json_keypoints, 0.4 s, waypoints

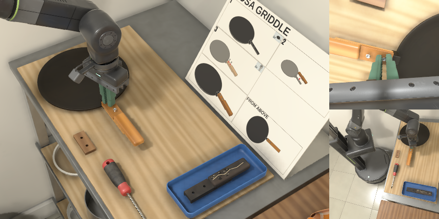R 485 -289 61, 0 0 -100, 12 99 0, 8. Camera -215 -880 996, 58 35 -73, 52 -86 0
{"arm": {"points": [485.3, -289.4, 181.5, 483.5, -302.7, 61.4, 486.9, -275.2, 61.5]}}

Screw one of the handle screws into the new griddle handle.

{"arm": {"points": [485.4, -289.0, 181.7, 479.1, -308.9, 61.6, 491.3, -267.9, 61.8]}}
